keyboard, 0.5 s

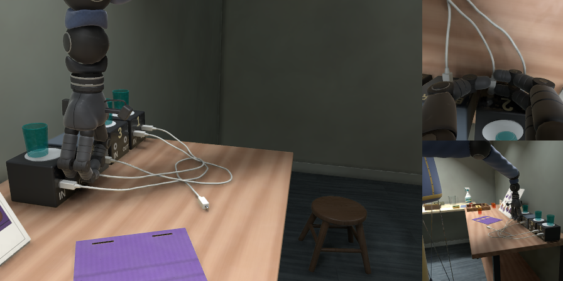R -238 327 743, -6 100 2, -17 1 -99, 4, tips 0 -15 158, 15 10 159, -15 13 160. Camera 365, 1 31 95, 100 -2 0

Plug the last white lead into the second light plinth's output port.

> r1 z14 thumb 0 -25 12 index 0 23 9 middle 0 24 9
